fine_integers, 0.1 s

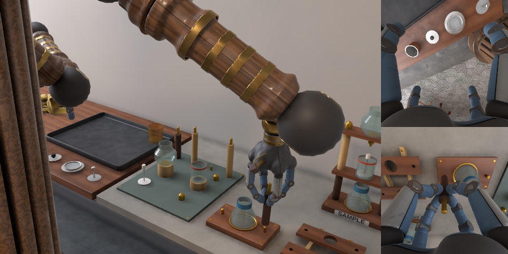R 438 -523 906, 0 0 -100, 87 49 0, 17, tips 0 -18 177, 17 0 177, 0 19 178, -20 0 178. L 560 332 995, 0 0 -100, 0 -100 0, 195, tips 0 110 179, 110 0 179, 0 -110 179, -110 0 179. Base. Camera -626 -664 1592, 86 31 -41, 35 -94 2
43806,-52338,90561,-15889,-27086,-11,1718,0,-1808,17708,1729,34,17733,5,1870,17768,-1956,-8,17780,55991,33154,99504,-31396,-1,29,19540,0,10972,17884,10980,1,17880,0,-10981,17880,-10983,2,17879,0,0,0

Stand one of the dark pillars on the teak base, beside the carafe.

43977,-52363,90247,-15890,-27089,-13,246,0,220,16376,-1394,27,15574,-71,-1234,15666,1220,5,15617,55979,33160,99515,-31390,0,6,19540,0,10972,17884,10980,1,17880,0,-10981,17880,-10983,2,17879,0,-1,6
